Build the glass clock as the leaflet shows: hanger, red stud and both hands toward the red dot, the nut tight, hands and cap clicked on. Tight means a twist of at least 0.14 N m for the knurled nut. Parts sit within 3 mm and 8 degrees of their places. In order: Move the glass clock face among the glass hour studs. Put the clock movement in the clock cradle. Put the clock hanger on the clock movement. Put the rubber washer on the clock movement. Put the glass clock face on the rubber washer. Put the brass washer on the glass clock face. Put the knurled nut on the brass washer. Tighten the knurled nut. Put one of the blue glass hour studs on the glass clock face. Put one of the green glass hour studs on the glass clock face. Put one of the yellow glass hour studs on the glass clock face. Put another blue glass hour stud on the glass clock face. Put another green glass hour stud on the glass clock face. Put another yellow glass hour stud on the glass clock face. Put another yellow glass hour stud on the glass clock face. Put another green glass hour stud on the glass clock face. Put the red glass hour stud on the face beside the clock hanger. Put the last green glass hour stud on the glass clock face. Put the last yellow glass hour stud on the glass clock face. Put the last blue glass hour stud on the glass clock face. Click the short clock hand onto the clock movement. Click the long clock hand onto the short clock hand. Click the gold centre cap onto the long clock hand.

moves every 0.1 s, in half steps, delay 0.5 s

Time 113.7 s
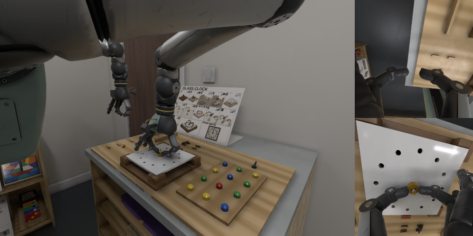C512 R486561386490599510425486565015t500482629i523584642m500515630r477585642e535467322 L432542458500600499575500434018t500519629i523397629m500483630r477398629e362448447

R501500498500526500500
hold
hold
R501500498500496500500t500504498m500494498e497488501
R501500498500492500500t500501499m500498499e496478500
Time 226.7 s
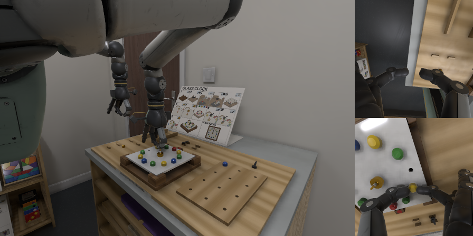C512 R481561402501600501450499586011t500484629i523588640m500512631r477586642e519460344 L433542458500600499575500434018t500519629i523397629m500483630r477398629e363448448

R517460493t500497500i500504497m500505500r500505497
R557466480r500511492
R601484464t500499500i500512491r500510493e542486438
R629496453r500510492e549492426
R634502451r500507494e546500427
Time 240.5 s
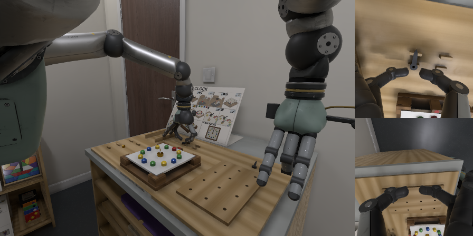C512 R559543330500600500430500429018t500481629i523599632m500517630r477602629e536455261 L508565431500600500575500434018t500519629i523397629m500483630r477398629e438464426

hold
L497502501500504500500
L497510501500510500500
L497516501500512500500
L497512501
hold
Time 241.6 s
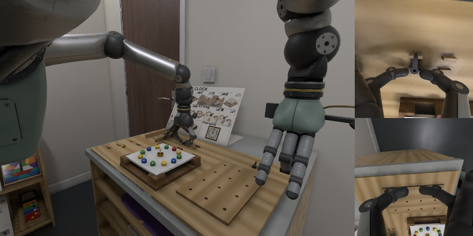C512 R558543330500600500430500429018t500481629i523599632m500517630r477602629e536455262 L508568432499600500571501429018t500519629i523397629m500483630r477398629e438466426

Lt500496500m500505500
Lt500500499m500501499
Lt500499498i500504504m500505497r500504503
Lt500498498i500506505r500506505
L497500501t500497498i500506505m500505498r500506505
Li500506505r500506505
Li500506505r500506505
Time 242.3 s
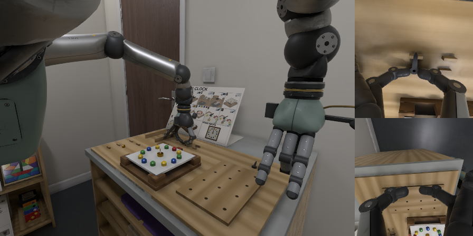C512 R558543330500600500430500429018t500481629i523599632m500517630r477602629e536455262 L508568432499600500571501429011t500515630i523397629m500487631r477398629e438466426

Lt500497499i500507505r500507505
L496492498t500496498i500504503m500506497r500506504
L495474497m500507497
L488452483t500495498i500502501m500508497r500504502
L476434454t500494497i500501501m500509496r500504503
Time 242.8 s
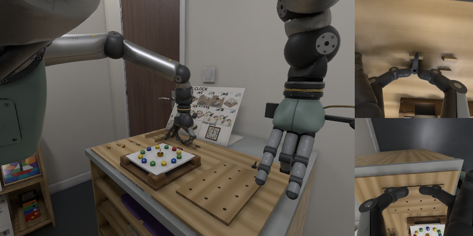C512 R558543330500600500430500429018t500481629i523599632m500517630r477602629e536455262 L508568432499600500571501429010t500516629i523404635m500488630r477405635e438466426

L464436426i500501501r500505503
L453448407i500503502m500509495
L448464395i500501501r500501500
L447478392r500501500
L446486390498498499500r500502501e496484496
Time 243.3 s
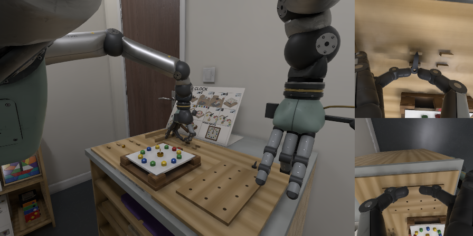C512 R559543331500600500430500429018t500481629i523599632m500517630r477602629e536455262 L506559428499600500571501429010t500516629i523411640m500488630r477413641e435459427

L446494394
L455500412i500499499r500503501
L468510439
L483514467
Lr500502501
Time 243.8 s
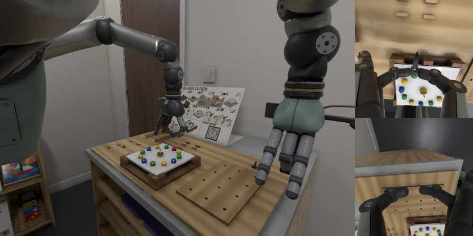C512 R558543330500600500430500429018t500481629i523599632m500517630r477602629e536455262 L493550400500600501571501430010t500516629i523412641m500488630r477417643e429451428

L496502498
hold
hold
L496500500500498500500
L495504497500496500500
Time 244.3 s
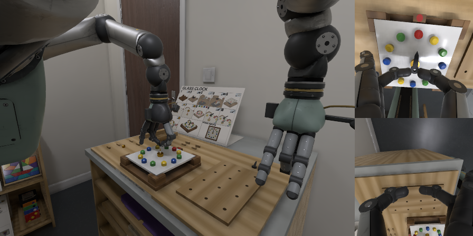C512 R558543330500600500430500429018t500481629i523599632m500517630r477602629e536455262 L486552386500600501571501430010t500516629i523415643m500488630r477420644e431451427

L493506496500494500500
L495506497
L496504500
L497504501
L497504501
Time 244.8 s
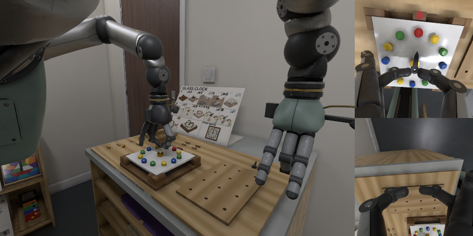C512 R558543330500600500430500429018t500481629i523599632m500517630r477602629e536455262 L486553386500600501572501431010t500516629i523416643m500488630r477422645e431452427

L498504499
L496502498
L496504500
L497504501
L497504501
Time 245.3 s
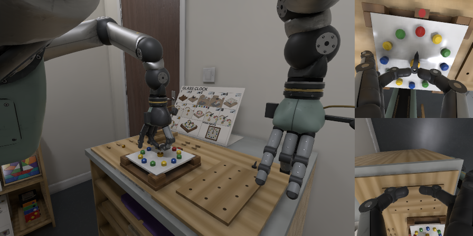C512 R558543330500600500430500429018t500481629i523599632m500517630r477602629e536455262 L485555386500600501574501432010t500516629i523416643m500488630r477422645e432453427

L498504499
L496504498
L496504500
L496504500
hold
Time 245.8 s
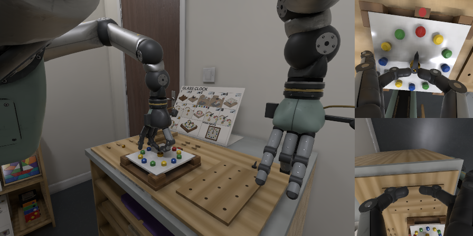C512 R558543330500600500430500429018t500481629i523599632m500517630r477602629e536455262 L485556386500600501574501432010t500516629i523416643m500488630r477422645e432454427

L496500500
L496498500
hold
hold
hold
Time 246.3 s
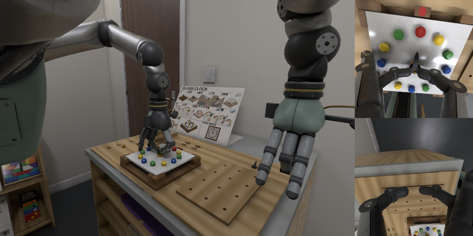C512 R558543330500600500430500429018t500481629i523599632m500517630r477602629e536455262 L485557386500600501574501432010t500516629i523416643m500488630r477422645e432455427

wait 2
L497504501
L497510501
L496512500
L496514500
L496514500
hold
L495506502
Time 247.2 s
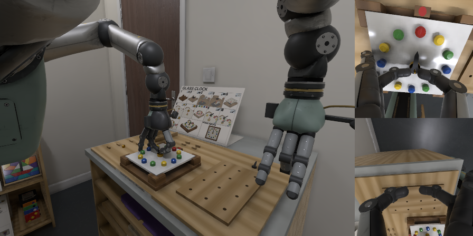C512 R558543330500600500430500429018t500481629i523599632m500517630r477602629e536455262 L485558385500600501574501432010t500516629i523416643m500488630r477422645e433455427

L495500502
L496498500
L496494500
hold
hold
hold
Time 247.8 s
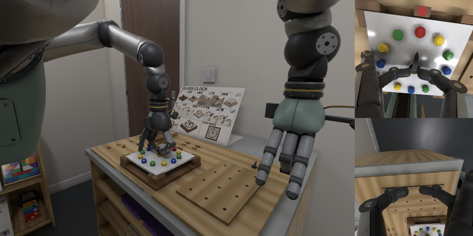C512 R558543330500600500430500429018t500481629i523599632m500517630r477602629e536455262 L485558385499600501574501432010t500516628i523416643m500488630r477421645e433455427

Lt500497498i500498499m500505497
Lt500500499i500499500m500501500
Lt500501500m500499500
Lt500501500
Lt500502500i500501500m500498500
Lt500503500i500497498m500496500r500495498
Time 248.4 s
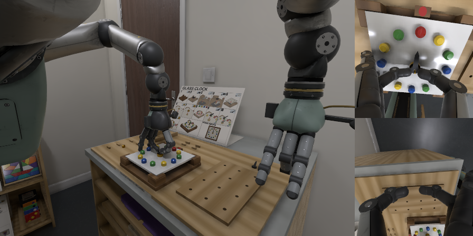C512 R558543330500600500430500429018t500481629i523599632m500517630r477602629e536455262 L485558386500600501574501432010t500516629i523416643m500488630r477422645e433455427

Lt500505500i500489493m500493500r500486492
Li500487491r500486492
Li500488491r500487491
Li500492493m500498500r500488491
Li500493494r500491493
Li500496497r500494495
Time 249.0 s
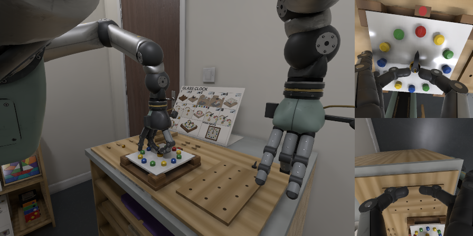C512 R558543330500600500430500429018t500481629i523599632m500517630r477602629e536455262 L485557385500600501574501432015t500518629i523414642m500486631r477419644e432455427

L497492501i500496496r500497497
L497482501i500496497
L497474501
L497472501
L496478500r500499500
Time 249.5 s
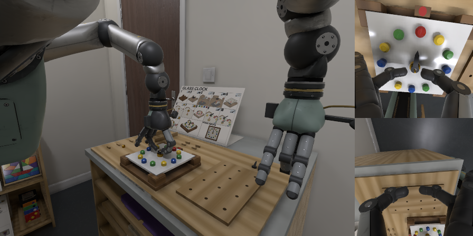C512 R558543330500600500430500429018t500481629i523599632m500517630r477602629e536455262 L485557386500600501574501432023t500522629i523402633m500480631r477400631e432455427

hold
L498498499
hold
hold
R500506518500496500500t500498500m500502500 L486496515500498500500
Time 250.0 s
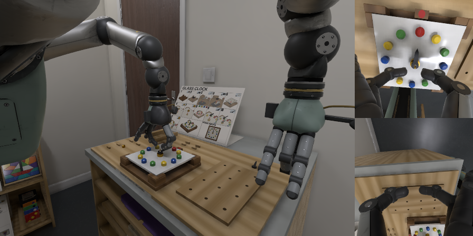C512 R558543330500600500430500429018t500481629i523599632m500517630r477602629e536455262 L485552386500600501574501432024t500522629i523398629m500480631r477398629e431452427

R503514539500490500500 L471492535500496500500
R506520564501472498500 L453486562500486500500
R509522581501452498500 L440484579500474500500
R509522585500438500500 L433484587500462500500
R509522583500428500500e509506592 L433482589500454500500e410496549
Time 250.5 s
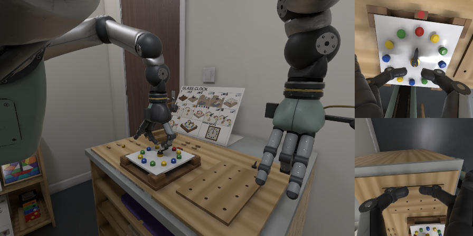C512 R559544332500600500431500428018t500481629i523599632m500517630r477602629e537454263 L484551386500600501574501433024t500522629i523398629m500480631r477397629e430451428

R510520574501424498500e505510583 L437484585500450500500e415498540
R510520570503422499500e503516578 L440486579500446500500e415504535
R510520568503418499500e499520578 L439486581499442502500e416494525
R509522567501416498500e497524577 L439488581499442502500e420486516
R508522564501416498500e493524575 L439488581502444501500e423496515
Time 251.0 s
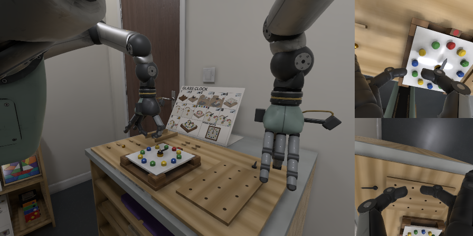C512 R561550350499600499464499407021t500480629i523599632m500519630r477602629e539453285 L471548405500600501587500451024t500522629i523398629m500480631r477397629e409450442

R509526563500418500500e492528574 L438490583502446501500e423510515
R507534557502420501500e489534571 L436490586500446500500e422516512
R506540550503428499500e488532563 L436490586500450500500e427516508
R504542531501452498500 L437492585501460503500e435516505
R502538514501474498500 L438494583502468501500e443518502
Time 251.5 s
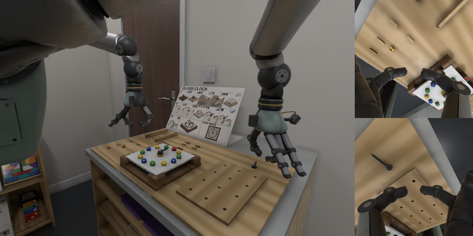C512 R565556371501600499545499411021t500480629i523599632m500519630r477602629e539458305 L453544429500600500600500507024t500522629i523398629m500480631r477397629e386449448

R499522502 L450496564502482501500e459514502
R499504497 L468496542502492501500e479508501
L484498519e496502500
L496498504
hold
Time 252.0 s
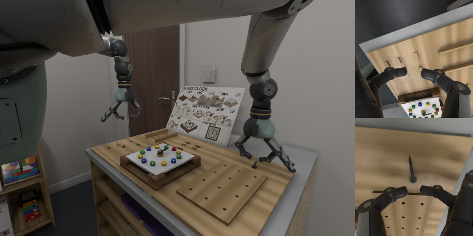C512 R566566382501600499584499446021t500480629i523599632m500519630r477602629e536465319 L438543451500600499589500545024t500522629i523398629m500480631r477397629e364453450

hold
hold
hold
L500498496
R500498496
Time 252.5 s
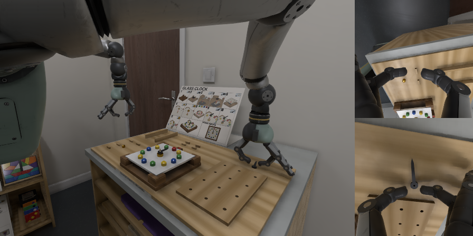C512 R566568383501600500585499447021t500480629i523599632m500519630r477602629e536466319 L432542459500600500587500550024t500522629i523398629m500480631r477397629e361454450

L502498496
hold
hold
hold
R499500497
R501504498
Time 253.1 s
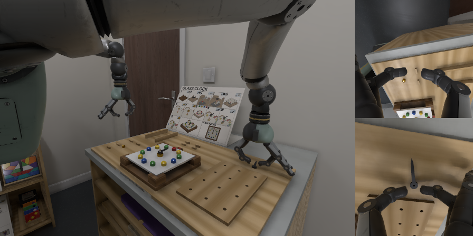C512 R566568382501600500585499447021t500480629i523599632m500519630r477602629e536466319 L432542459500600500587500550024t500522629i523398629m500480631r477397629e361454450

R502506496
R499508497
R499510497
R499510497
R499510497
R499508497
R499498497i500506495
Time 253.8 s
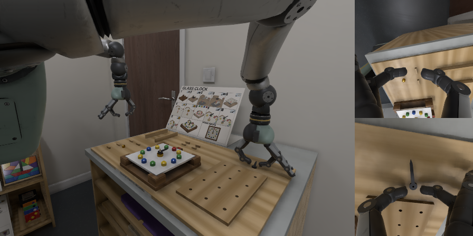C512 R567569382501600500585499447021t500480629i523599632m500519630r477602629e537467319 L432542459500600500587500550024t500522629i523398629m500480631r477397629e361454450

hold
Ri500503497
Ri500502498
hold
hold
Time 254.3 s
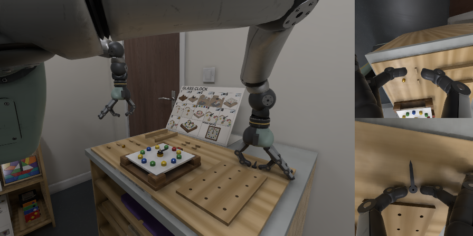C512 R567571382502600500585499447021t500480628i523600632m500519630r477602629e537468319 L432542459500600500587500550024t500522629i523398629m500480631r477397629e361454450

hold
hold
R499500497
R499502497
hold
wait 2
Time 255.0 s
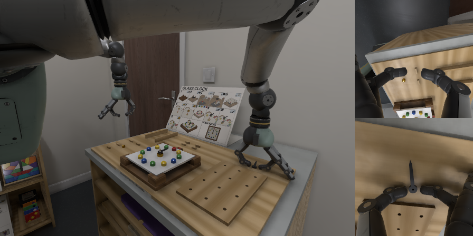C512 R567571382501600500585499447021t500479628i523601630m500519630r477602629e537468319 L432542459500600500587500550024t500522629i523398629m500480631r477397629e361454450

Rt500503501i500501499m500497501
Rt500505501m500496501
Rm500495500
Rt500504500m500495500
Rt500503500m500495500
Rt500501500m500500501
Rt500500499i500501499m500498498r500498501
R499500497i500499501r500495504
Rt500501499i500497502m500496498r500494505
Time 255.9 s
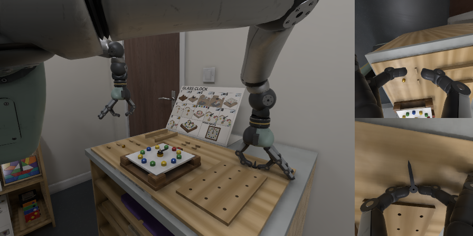C512 R567571382501600500585499447013t500484629i523601631m500514630r477602629e537468319 L432542459500600500587500550024t500522629i523398629m500480631r477397629e361454450

Ri500497502m500497499
Ri500497503m500497500r500495504
Ri500494505m500498500r500494505
Ri500494505r500494505
R498490499t500503499i500496503m500496499
R495474497i500498501r500497502
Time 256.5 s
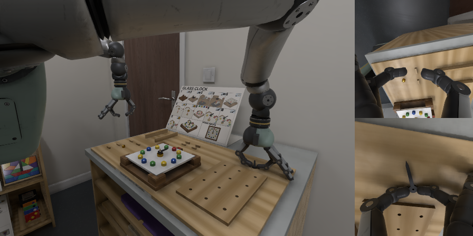C512 R567571382501600500585499447011t500484628i523599632m500512630r477599632e537468319 L432542459500600500587500550024t500522629i523398629m500480631r477397629e361454450

R476456499502502501500t500504499i500498501m500495498r500499500
R444440501500504500500t500505498i500496503m500494497r500499500
R414436501500506500500i500493504m500493496r500495503
R391448503500508500500t500506497i500493504m500491495r500493504
R382462503500510500500i500494504r500493504
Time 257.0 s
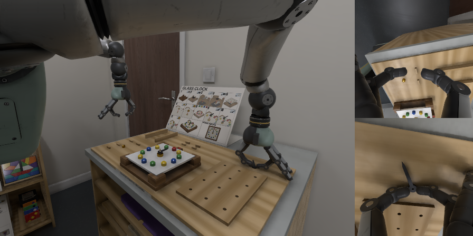C512 R567569382502600500585498447010t500484629i523594636m500511631r477593637e536466319 L432542459500600500587500550024t500522629i523398629m500480631r477397629e361454450

R380474502499510502500i500493504m500490495r500493504
R377480505499510502500i500493504r500494503
R375484504499510502500i500496502r500494503
R373488503499510502500i500496502r500495503
R373492503499510502500
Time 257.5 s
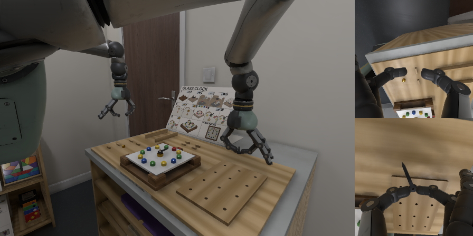C512 R546556383502600500582498442009t500485629i523587640m500511631r477588640e536457313 L432542459500600500587500550024t500522629i523398629m500480631r477397629e361454450

R377496505501510503500e477494546
R384498504501508503500
R401504501500508500500
R433512500
R465512498501502503500
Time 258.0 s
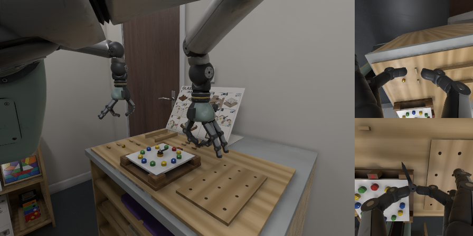C512 R512552384501600499576499435009t500484629i523580644m500511631r477580644e533454319 L432542459500600500587500550024t500522629i523398629m500480631r477397629e361454450

hold
hold
hold
R498500499
R498502499500514500500
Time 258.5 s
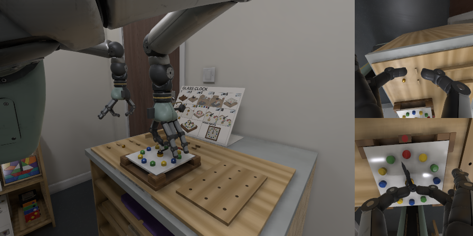C512 R487553385501600500571499430009t500484629i523579645m500511631r477578645e527455330 L432542459500600500587500550024t500522629i523398629m500480631r477397629e361454450

R497504496500540500500e493490505
R499506497500546500500
R499504497500526500500
R500504496
R500504496
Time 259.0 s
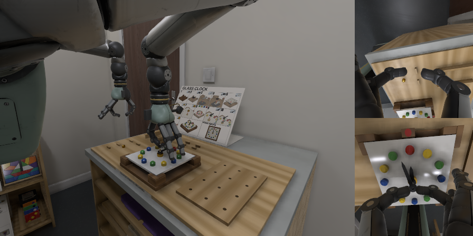C512 R486554385500600500570500429009t500484629i523579645m500511631r477578645e527455330 L432542459500600500587500550024t500522629i523398629m500480631r477397629e361454450

R499504497
R499504497
R499504497
R499504497
R499504497
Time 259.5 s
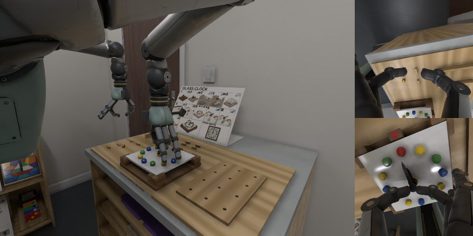C512 R486555385500600499551499414009t500484629i523579645m500511631r477578645e527455331 L432542459500600500587500550024t500522629i523398629m500480631r477397629e361454450

R499504497
hold
hold
hold
hold
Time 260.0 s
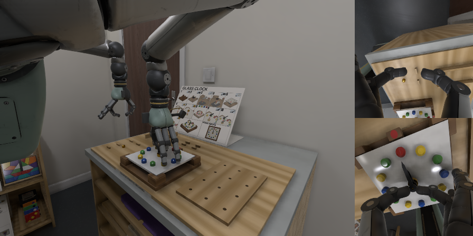C512 R486557385500600499551499414009t500484629i523579645m500511631r477578645e527456331 L432542459500600500587500550024t500522629i523398629m500480631r477397629e361454450

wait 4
R500504496
R500510496
R500512496i500499500m500492496r500499500
R500516496
hold
R500512496
R500506496
R500500496
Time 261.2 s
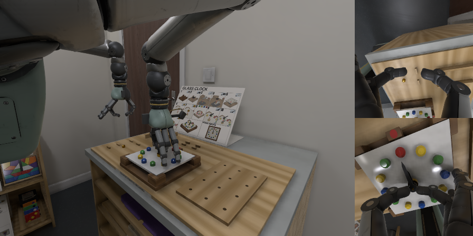C512 R486558385500600500551500414010t500484629i523578645m500512630r477578645e527456331 L432542459500600500587500550024t500522629i523398629m500480631r477397629e361454450

R500496496
R500494496
hold
hold
R499496497t500505497m500493496
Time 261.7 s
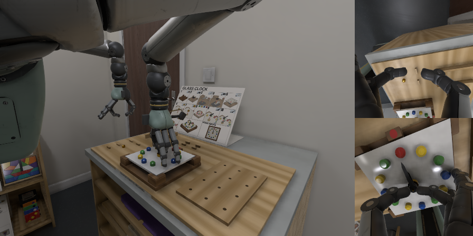C512 R486558385500600500551500414010t500485628i523578645m500512630r477577645e527456331 L432542459500600500587500550024t500522629i523398629m500480631r477397629e361454450

Rt500502499m500498499
Rt500499500m500501500
hold
Rt500498500m500502500
Rt500497500i500508496m500504500r500508496
Rt500494500i500516491m500507500r500516491
Ri500517490m500507500r500517490
Rt500497500i500515490r500516490
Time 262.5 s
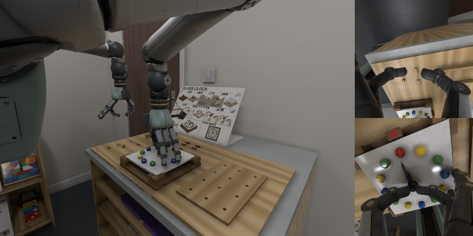C512 R486557385500600499551499414010t500484629i523578645m500511631r477577645e527456331 L432542459500600500587500550024t500522629i523398629m500480631r477397629e361454450

Ri500510492r500510493
Ri500507495r500507495
hold
R500496496
R500490496i500501499r500502498
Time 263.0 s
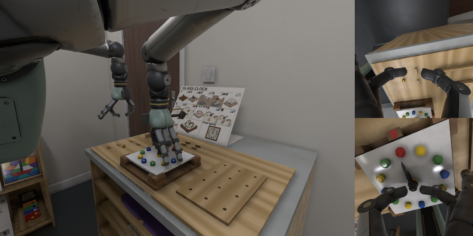C512 R486557385500600499551499414023t500479629i523595635m500519631r477595635e527456331 L432542459500600500587500550024t500522629i523398629m500480631r477397629e361454450

R499482497
R499478497
R499478497r500503497
R499486497
hold
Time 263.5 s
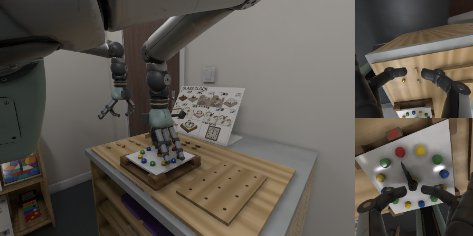C512 R486557385500600499551499414024t500478629i523602630m500520631r477600631e527456331 L432542459500600500587500550024t500522629i523398629m500480631r477397629e361454450

hold
hold
hold
hold
R502500496
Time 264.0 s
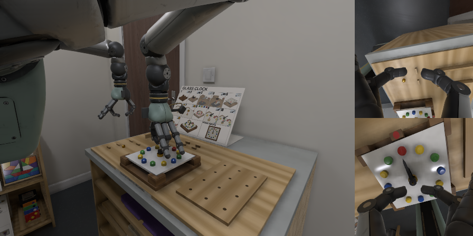C512 R486553385500600499551499414024t500478629i523603629m500520631r477601631e527453330 L432542459500600500587500550024t500522629i523398629m500480631r477397629e361454450

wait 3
R514496485 L504506484t500497500m500503500
R535492471 L509516464500498500500t500498499i500501501m500503499r500501501
R562486448 L516528437500494500500t500499500i500499500m500501500r500501500
R583482432 L523536415500490500500m500501500
R596480421e536490393 L524542400500486500500t500497499i500502501m500505498r500501501
R600480418e529492389 L526546396500484500500t500501500i500501500m500500501r500497497
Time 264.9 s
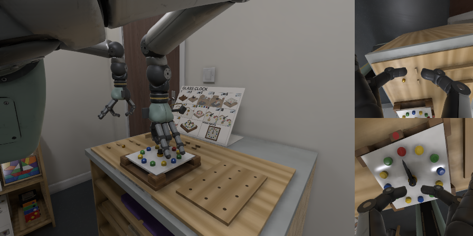C512 R486553385500600499551499414024t500478629i523603629m500520631r477601631e528453328 L432542459500600500587500550024t500522629i523398629m500480631r477397629e361454450

R599482420e514480393 L522554408500484500500t500498499m500503499r500497497
R598486422e505480397 L518560424498486499500t500499501i500498498m500498501r500496497
R597484424 L510554454499490497500i500498498r500497498
R598484422 L502542479r500497497
R598488422 L498520495i500498498
